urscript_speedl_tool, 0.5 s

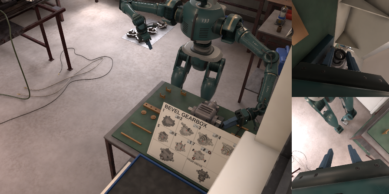R 7 1090 1637, 31 94 12, 36 0 -93, 48. L 410 1185 1018, -92 29 -28, -21 -94 -27, 38. Base. Camera 2157, -1 69 72, 100 1 0

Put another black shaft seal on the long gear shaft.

speedl(in_tool([0.000, 0.000, 0.000, 0.00, 0.00, 0.00]), a=5) # right
rq_move(145) # right
speedl(in_tool([-0.017, -0.004, 0.014, 0.00, -0.02, 0.00]), a=5) # left
rq_move(254) # left
set_base([0.000, 0.000, 0.000])
